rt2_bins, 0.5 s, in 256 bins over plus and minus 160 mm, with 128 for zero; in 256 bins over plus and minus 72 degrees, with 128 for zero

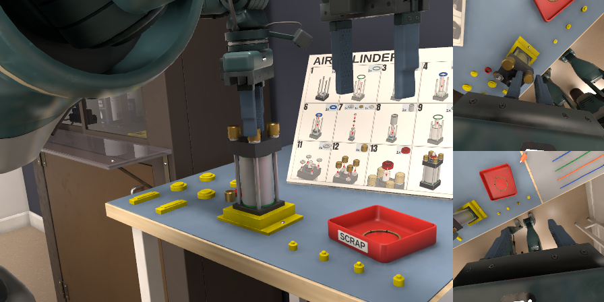R 361 -248 251, 1 0 -100, -23 -97 0, 78. L 426 6 173, 1 1 -100, -90 -44 -1, 26. Base. Camera -113 -530 310, 65 73 -22, 73 -67 -8

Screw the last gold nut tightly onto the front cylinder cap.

0 128 128 128 128 128 128 75 128 129 145 128 128 135 194 128 128 128
